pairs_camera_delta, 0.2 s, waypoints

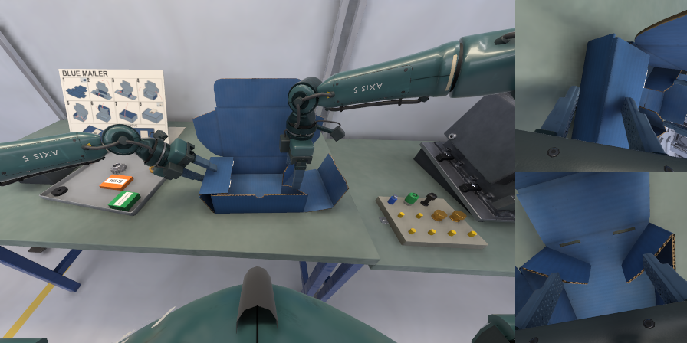R 101 1 489, 1 75 66, 1 66 -75, 94. L -149 4 501, 65 34 68, 74 -49 -46, 50. Base. Head 0 41. Camera 406, 0 -75 -66

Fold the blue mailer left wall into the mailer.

R: position x=+1 y=+11 z=+8 rotation rx=-0.3 ry=+0.1 rz=-0.1 grip=+1 | L: position x=+21 y=-2 z=-1 rotation rx=+2.0 ry=-7.1 rz=+5.1 grip=-1 | base forward=+0 left=+0 turn_left=+0.0 | head pan=-0.1 tilt=+0.0
